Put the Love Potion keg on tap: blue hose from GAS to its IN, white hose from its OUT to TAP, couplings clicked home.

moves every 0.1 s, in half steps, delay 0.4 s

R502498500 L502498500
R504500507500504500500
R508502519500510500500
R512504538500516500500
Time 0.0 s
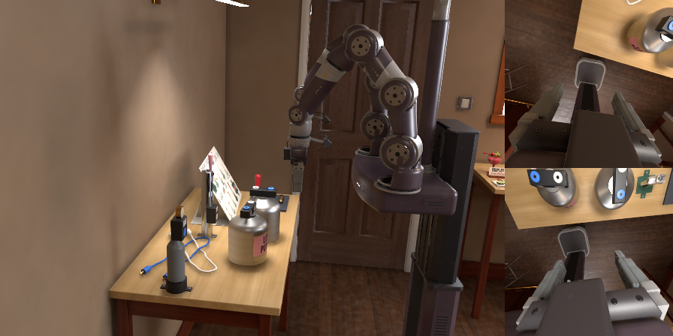C516 R550612703501600499505501600094e591501689 L538615621499600501505499600094e579505601

R517506560500524500500
R520508573500530500500
R523510577502532500500
R520508563502526500500
R514504544502518500500
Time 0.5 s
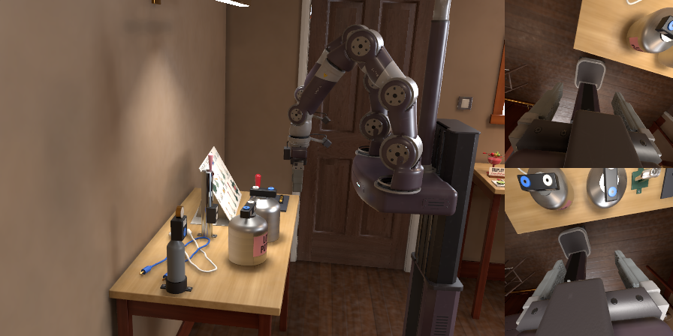C516 R551613709501600499514501599094e591502691 L538615621499600501505499600094e579505601

R508500525502510500500
hold
R504498499
hold
hold
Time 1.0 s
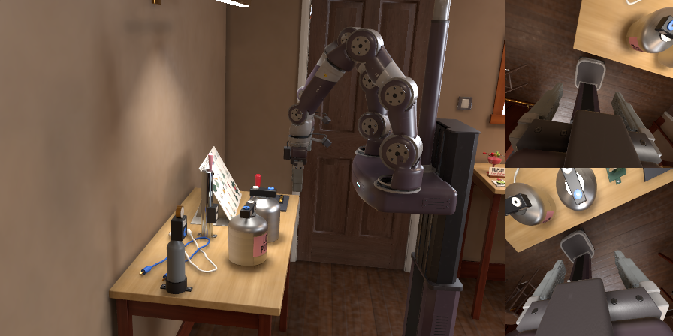C516 R555615725501600498536502593094e590504699 L538615621499600500505500600094e579505601

hold
hold
R503496495
hold
hold
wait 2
